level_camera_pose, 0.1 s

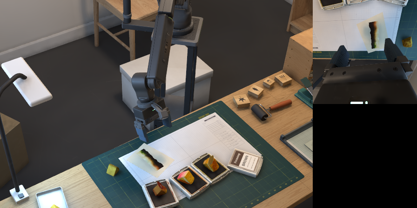R 12 1239 1234, 25 93 -27, -75 0 -67, 94. Camera 2117, 1 67 74, 100 -1 0
R503810558525593473425500433094

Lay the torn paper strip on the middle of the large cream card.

done
